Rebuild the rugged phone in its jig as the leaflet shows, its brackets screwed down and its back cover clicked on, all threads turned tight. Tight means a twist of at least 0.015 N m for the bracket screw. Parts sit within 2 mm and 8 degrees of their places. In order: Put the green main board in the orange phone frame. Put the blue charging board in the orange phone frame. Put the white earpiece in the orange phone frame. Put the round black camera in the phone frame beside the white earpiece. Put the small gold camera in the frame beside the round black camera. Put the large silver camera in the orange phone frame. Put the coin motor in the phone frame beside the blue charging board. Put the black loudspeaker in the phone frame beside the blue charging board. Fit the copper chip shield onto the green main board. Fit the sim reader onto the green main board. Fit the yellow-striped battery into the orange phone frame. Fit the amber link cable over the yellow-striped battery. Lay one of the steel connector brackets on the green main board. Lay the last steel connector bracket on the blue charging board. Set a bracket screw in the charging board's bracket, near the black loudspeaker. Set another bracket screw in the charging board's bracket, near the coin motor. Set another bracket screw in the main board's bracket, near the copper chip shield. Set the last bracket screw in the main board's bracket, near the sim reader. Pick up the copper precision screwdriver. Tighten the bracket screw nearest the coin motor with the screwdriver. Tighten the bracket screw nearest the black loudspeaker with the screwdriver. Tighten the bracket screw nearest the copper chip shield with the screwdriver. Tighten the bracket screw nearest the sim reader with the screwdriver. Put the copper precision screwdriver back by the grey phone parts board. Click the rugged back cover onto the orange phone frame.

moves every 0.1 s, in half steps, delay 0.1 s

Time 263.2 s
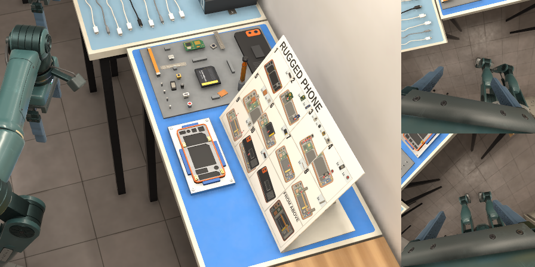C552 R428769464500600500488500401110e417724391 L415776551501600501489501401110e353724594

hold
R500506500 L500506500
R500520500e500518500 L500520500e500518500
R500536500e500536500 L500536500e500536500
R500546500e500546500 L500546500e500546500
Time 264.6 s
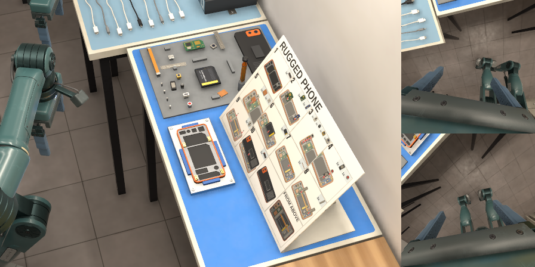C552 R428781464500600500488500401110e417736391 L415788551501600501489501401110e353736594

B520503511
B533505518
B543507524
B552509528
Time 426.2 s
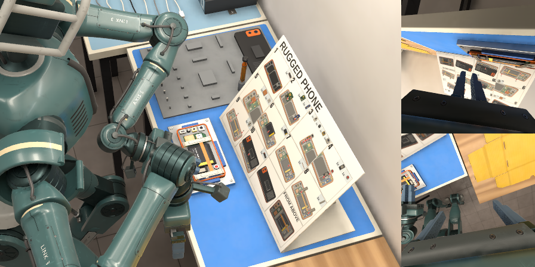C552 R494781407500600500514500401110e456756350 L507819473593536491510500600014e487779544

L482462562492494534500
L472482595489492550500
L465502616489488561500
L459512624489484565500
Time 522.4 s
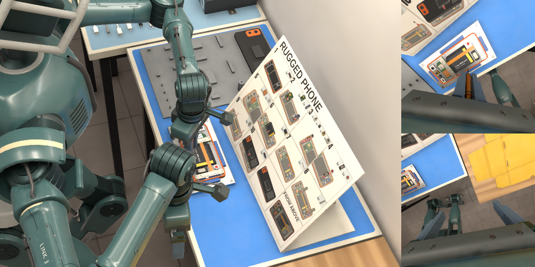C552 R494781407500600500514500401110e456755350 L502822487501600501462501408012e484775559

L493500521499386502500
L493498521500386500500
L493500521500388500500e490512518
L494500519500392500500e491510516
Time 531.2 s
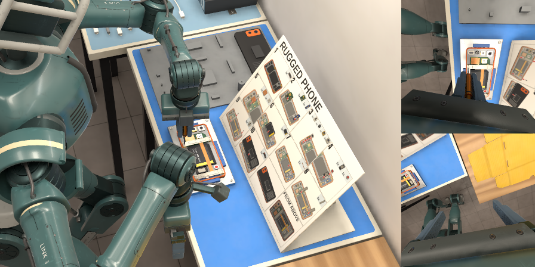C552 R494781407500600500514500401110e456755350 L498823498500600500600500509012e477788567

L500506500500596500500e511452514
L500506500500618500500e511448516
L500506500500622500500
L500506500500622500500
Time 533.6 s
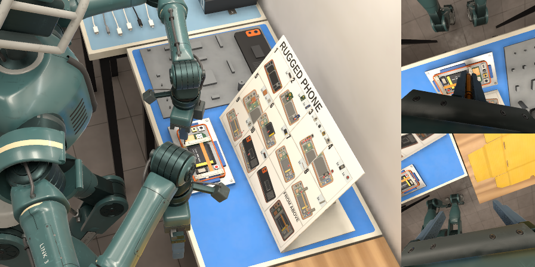C552 R494781407500600500514500401110e456755350 L499824498501600501543499590012e480768570

L500502500500612500500
L500502500500572500500
L500502500500528500500
hold
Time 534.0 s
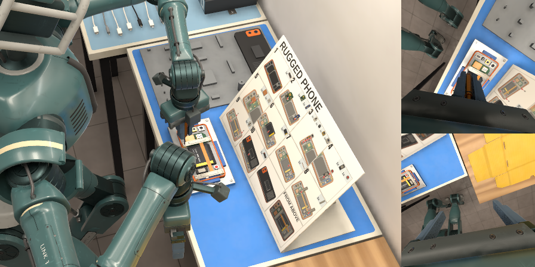C552 R494781407500600500514500401110e456756350 L498824498501600501583499555012e481766570

hold
L500498500
L500494500500492500500
L502494501500450500500
L502496501500404500500
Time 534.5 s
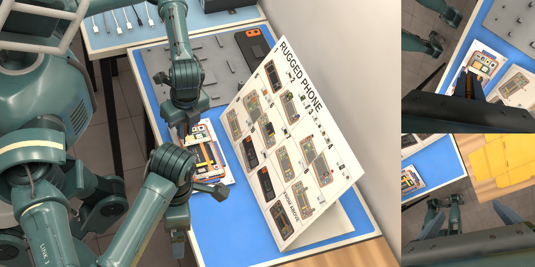C552 R494781407500600500514500401110e456756350 L498823498501600501583499556012e481766570

L500500500500382500500
L500500500500380500500
L500500500500380500500e498500504
L500500500500380500500
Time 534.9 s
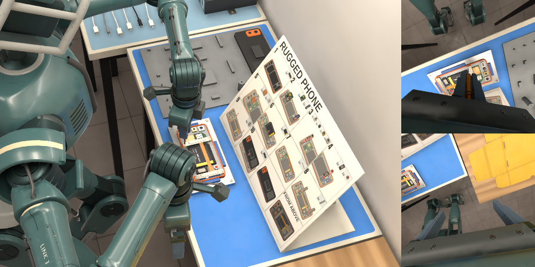C552 R494781407500600500514500401110e456756350 L499823498500600500508499600012e480768571

L500500500500380500500
L498502499500378500500
L500500500500378500500
L500500500500380500500
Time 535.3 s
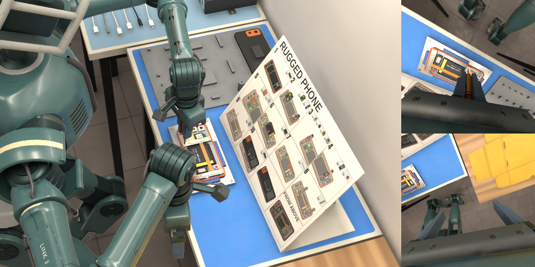C552 R494781407500600500514500401110e456755350 L499823498501600500436500577012e480769571

L500500500500378500500
L500500500500378500500e500502500
L500500500500378500500
L498500499500378500500
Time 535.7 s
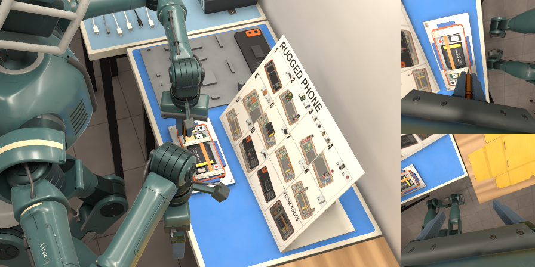C552 R494781407500600500514500401110e456755350 L499823498501600500400501498012e480771571

L498500499499380502500
L500500500499378502500
L502498501500380500500
L500500500502380501500
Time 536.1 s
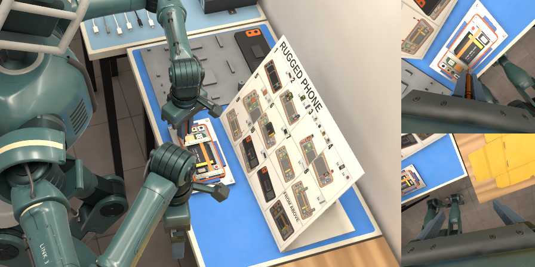C552 R494781407500600500514500401110e456755350 L498823498501600500439500421012e480773571

L498500499500380500500e499508497
L501500498500378500500
L500500500500380500500
L500500500500380500500
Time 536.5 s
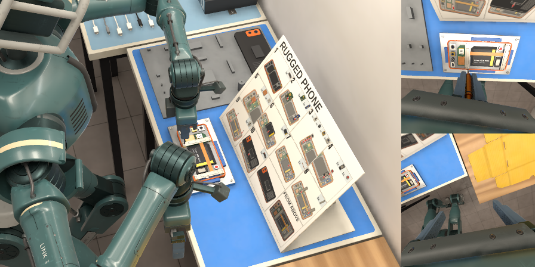C552 R494781407500600500514500401110e456755350 L498823498501600500523500403012e479776570

L500500500500378500500
L500500500500384500500e499510497
L502500501500410500500
L500500500500436500500
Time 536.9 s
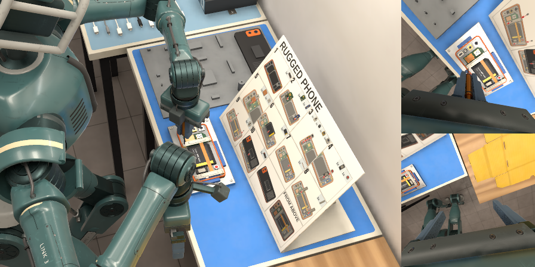C552 R494781407500600500514500401110e456755350 L498823498501600500590500456012e479779569

L500500500500450500500
L500500500500454500500
L500500500500456500500e491546485
L500504500500468500500e486562481
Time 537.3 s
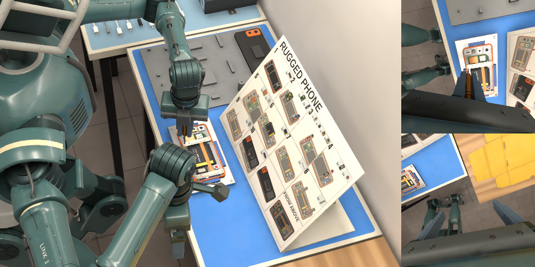C552 R494781407500600500514500401110e456755350 L499823498501600500600499500012e478784568

L500508500500490500500
L500506500501538498500e501492503
L500506500501588498500e507470509
L500506500500614500500e511448516
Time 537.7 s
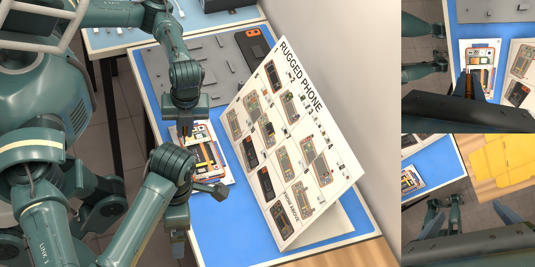C552 R494781407500600500514500401110e456755350 L498823498501600501600499499012e477788567

L500506500500622500500
L500506500500622500500
L500506500500624500500e504478506
L500506500500624500500
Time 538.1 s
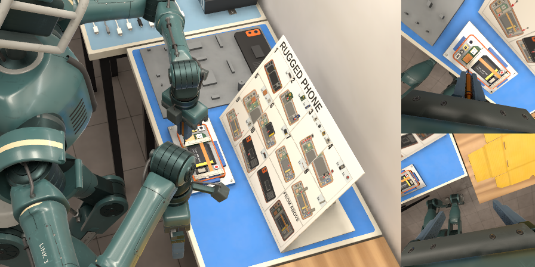C552 R494781407500600500514500401110e456755350 L498823498501600501565500424012e479780569

L500506500500622500500
L500506500500624500500
L500504500500624500500
L500504500500624500500
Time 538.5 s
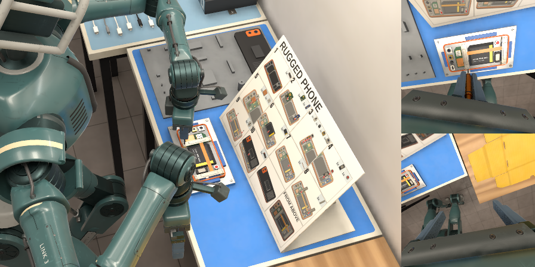C552 R494781407500600500514500401110e456755350 L498823498501600500482501402012e479776570

L500504500500622500500e503484499
L500504500500624500500
L500504500500624500500
L500504500500624500500
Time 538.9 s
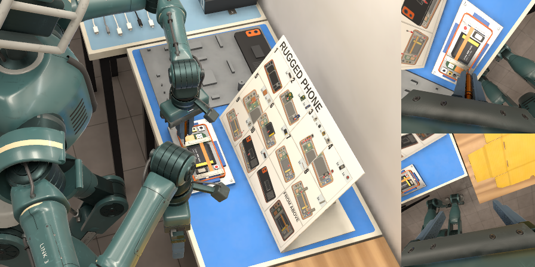C552 R494781407500600500514500401110e456755350 L498823498501600500412501452012e480773571

L500504500500624500500e502484501
L500504500500624500500
L500504500500624500500
L500504500500622500500
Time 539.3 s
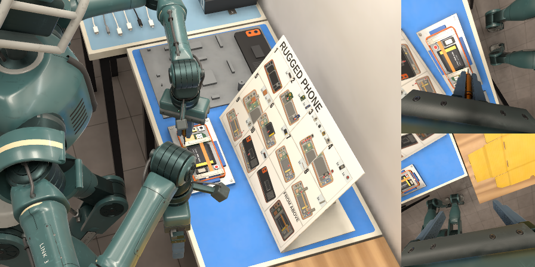C552 R494781407500600500514500401110e456755350 L498823498501600500408501539012e480770571

L500504500500624500500
L500504500500624500500
L500504500500622500500e502484501
L500504500500624500500
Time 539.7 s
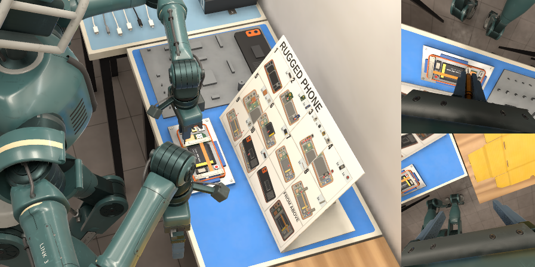C552 R494781407500600500514500401110e456755350 L498823498501600500473500596012e480769571

L500504500500622500500
L500504500500624500500
L500504500500620500500
L500504500500584500500
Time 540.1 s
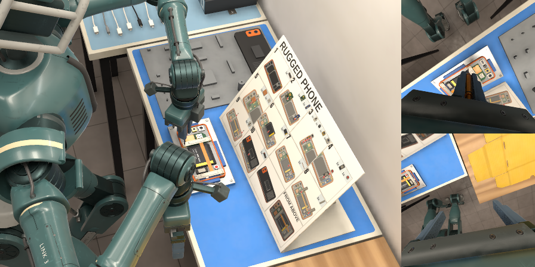C552 R494781407500600500514500401110e456755350 L498823498501600501558499582012e480767571

L500504500500538500500
hold
hold
L500500500
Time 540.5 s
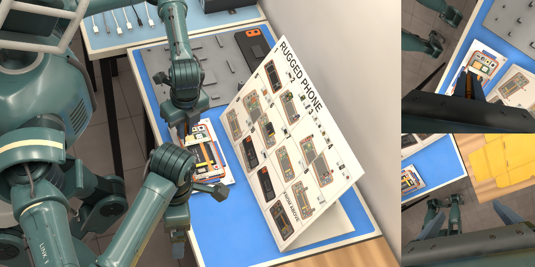C552 R494781407500600500514500401110e456755350 L498823498501600501583499555012e480766571

L500496500500494500500
L500496500500452500500
L500498500500406500500e501498498
L502500501500384500500
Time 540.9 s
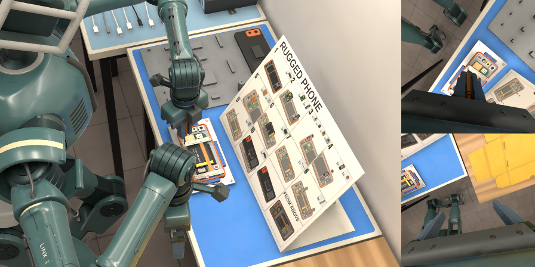C552 R494781407500600500514500401110e456755350 L498823498501600501559499581012e480766571

L500500500500380500500
L500500500500380500500
L500500500500378500500e499504502
L500500500500380500500
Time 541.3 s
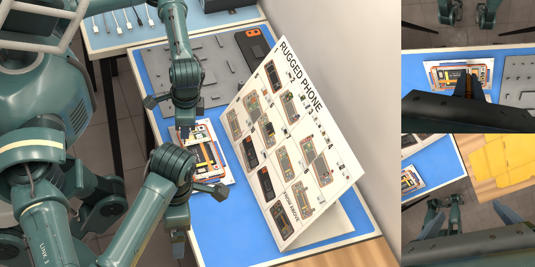C552 R494781407500600500514500401110e456755350 L499823498501600501486500599012e480768571

L500500500500380500500
L500500500500378500500
L500500500500378500500
L499500502500380500500e497508501
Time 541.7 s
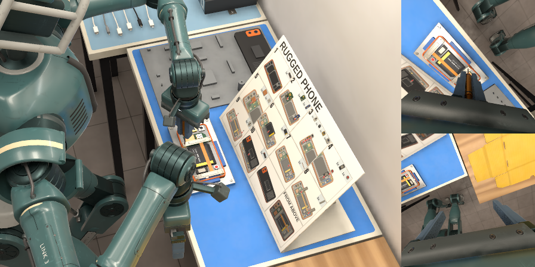C552 R494781407500600500514500401110e456755350 L499823498501600500414500551012e480769571

L500500500500380500500
L500500500500378500500
L498502499500380500500e500508500
L500500500500380500500
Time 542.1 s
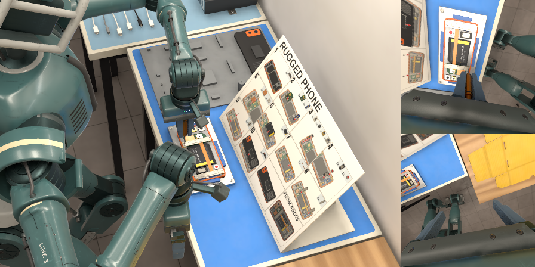C552 R494781407500600500514500401110e456755350 L498823498501600500411501455012e480772571

L500498500500378500500
L500498500500378500500
L500500500500380500500
L500502500500380500500e499510497
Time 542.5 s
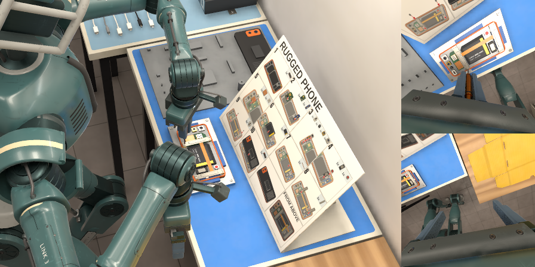C552 R494781407500600500514500401110e456755350 L498823498501600501468501405012e480774570

L501500498500380500500
L501500498500378500500
L500500500500380500500
L500500500500380500500e498510499
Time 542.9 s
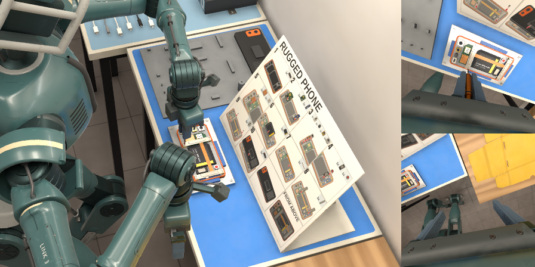C552 R494781407500600500514500401110e456755350 L499823498501600501554500416012e479777570

L500500500500384500500
L500500500500410500500
L500500500500438500500
L500500500500452500500
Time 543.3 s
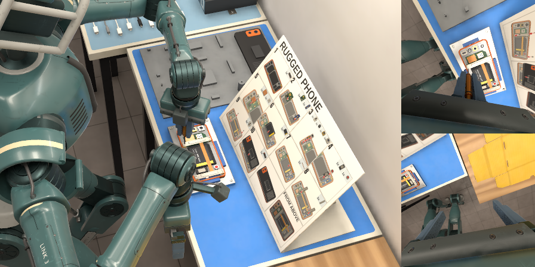C552 R494781407500600500514500401110e456755350 L499823498500600501597500478012e479780569

L500500500500456500500
L500500500501458498500e494528493
L500502500501466498500e487558484
L500506500500482500500
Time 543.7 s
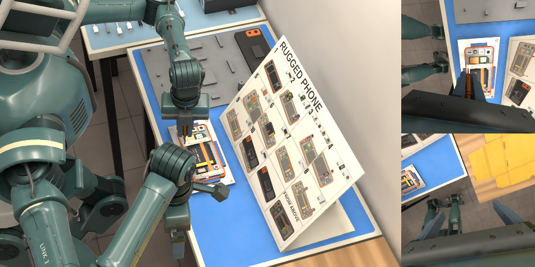C552 R494781407500600500514500401110e456755350 L499823498501600501600499505012e478782568

L500508500
hold
hold
hold
L500506500500550500500e505478509
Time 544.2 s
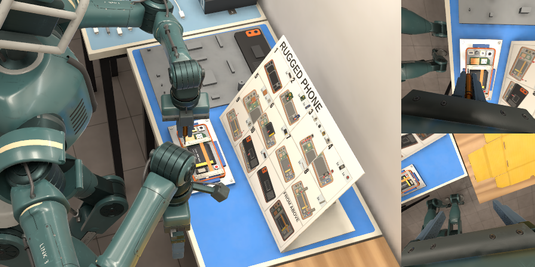C552 R494781407500600500514500401110e456755350 L499823498501600501599499510012e477788567

L500506500500600500500
L500506500500620500500e507466509
L500506500500622500500
L500506500500624500500
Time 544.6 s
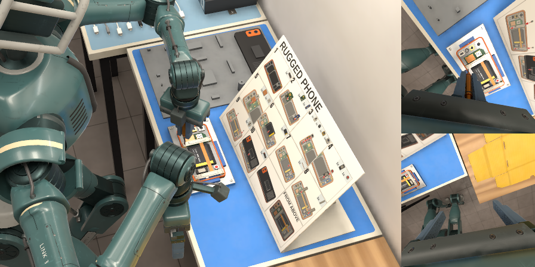C552 R494781407500600500514500401110e456755350 L498823498501600501584500446012e478783569

L500506500500618500500
L500506500500590500500
L500506500500560500500
L500506500500546500500
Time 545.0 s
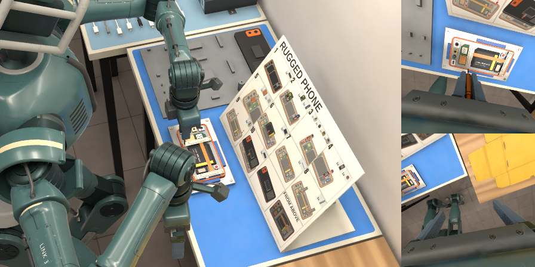C552 R494781407500600500514500401110e456755350 L498823498501600501522500403012e479779569

L500506500500542500500
L500506500500542500500
L500506500500548500500
L502506501500574500500
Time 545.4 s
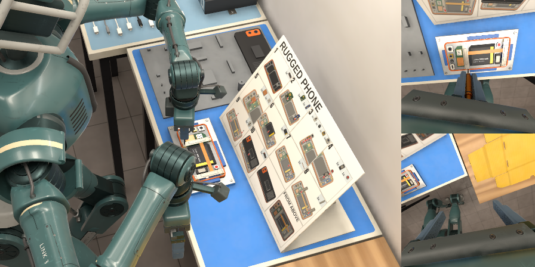C552 R494781407500600500514500401110e456755350 L498823498501600501491501400012e479778569

L502506501500604500500e502482505
L502504501500620500500
L500504500500622500500
L500504500500624500500
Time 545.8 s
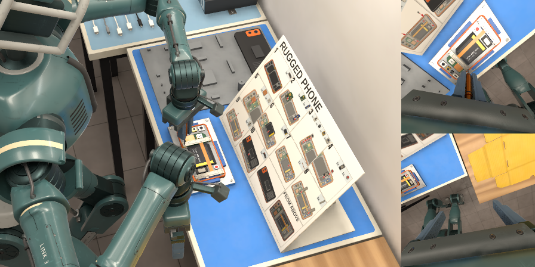C552 R494781407500600500514500401110e456756350 L498823498501600501429501430012e479775570

L500504500500618500500
L500504500500590500500
L500504500500560500500
L500504500500546500500
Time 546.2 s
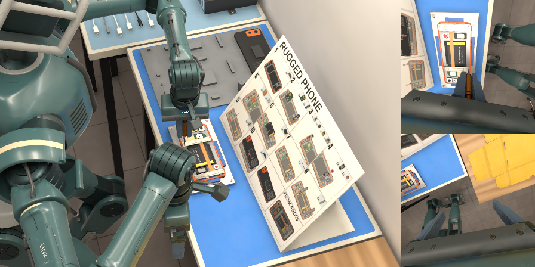C552 R494781407500600500514500401110e456755350 L498823498501600501400501499012e480773570

L500504500500542500500e500488504
L502504501500540500500
L502504501499546502500
L502504501500574500500
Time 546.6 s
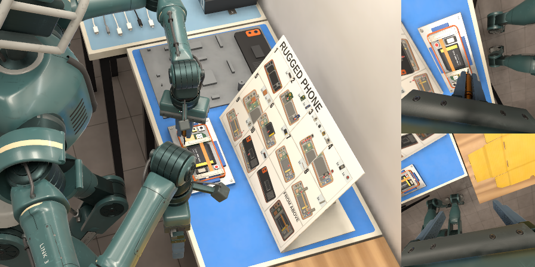C552 R494781407500600500514500401110e456755350 L498823498501600501403500525012e480772570

L500504500498604499500
L500502500498620499500
L500502500500622500500
L500502500500620500500
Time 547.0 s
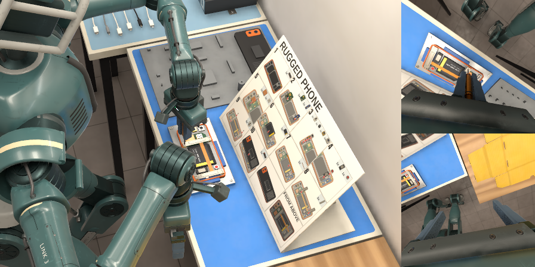C552 R494781407500600500514500401110e456755350 L499824498501600500447500585012e480771571

L500502500500622500500e502484501
L500502500500622500500
L500502500500614500500
L500502500500588500500
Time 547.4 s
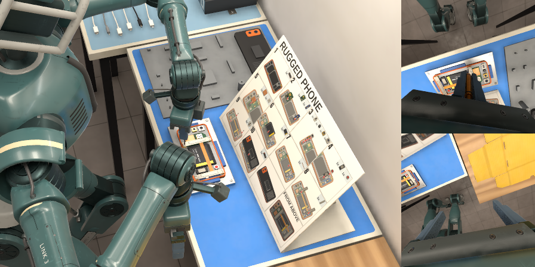C552 R494781407500600500514500401110e456755350 L499824498501600501542499591012e480768571

L500502500500558500500
L500502500500544500500
L500502500500540500500
L500502500500540500500
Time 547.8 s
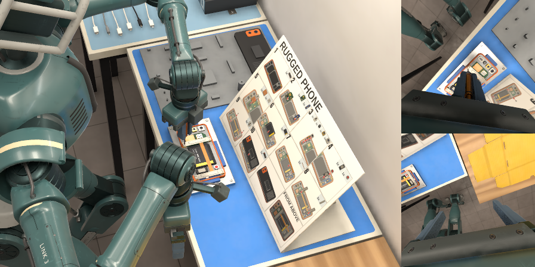C552 R494781407500600500514500401110e456755350 L498824498501600501570499572012e480768571

L500502500500538500500
L500502500500524500500
hold
hold
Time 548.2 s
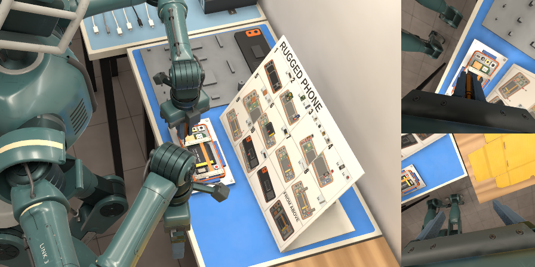C552 R494781407500600500514500401110e456755350 L498824498501600501584499554012e480767571

L500498500
L500494500500490500500
L500494500500450500500e501496498
L500496500500406500500
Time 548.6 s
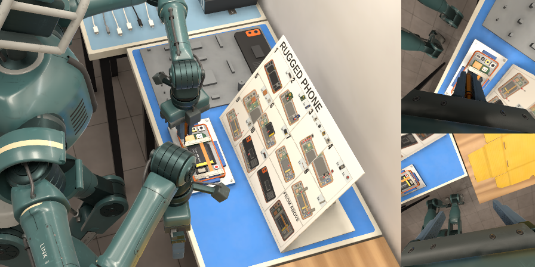C552 R494781407500600500514500401110e456755350 L498823498501600501575499566012e480767571

L500500500500384500500
L500500500500378500500
L502500501500378500500e499502502
L502500501500380500500
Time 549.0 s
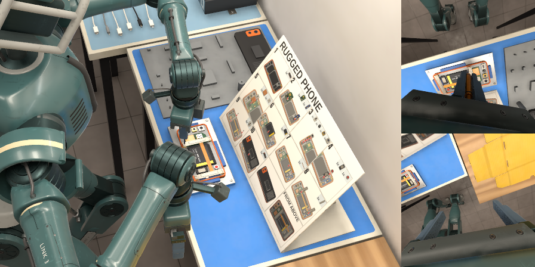C552 R494781407500600500514500401110e456755350 L498823498500600500508500600012e480768571

L500500500500380500500
L498500499500378500500
L500500500500378500500
L500500500500378500500
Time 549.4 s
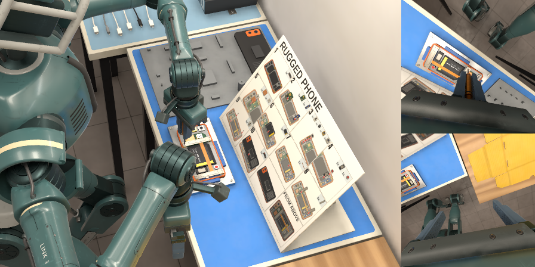C552 R494781407500600500514500401110e456755350 L498823498501600500428500569012e480770571

L500500500500378500500e499504502
L498500499500378500500
L500500500500380500500
L500500500499380502500
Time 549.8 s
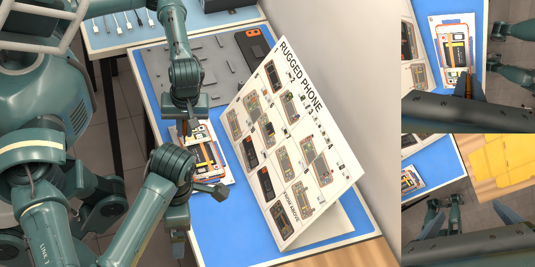C552 R494781407500600500514500401110e456756350 L498823498501600500401501487012e480771571

L500500500499380502500
L500500500500378500500
L500500500502380501500
L500500500500378500500
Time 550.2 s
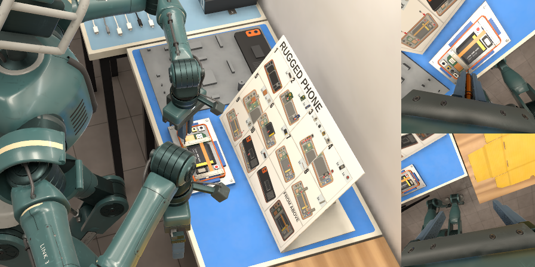C552 R494781407500600500514500401110e456756350 L498823498501600500448501414012e479775570

L500500500500380500500e499506497
L500500500500380500500
L501500498500380500500
L501500498500378500500
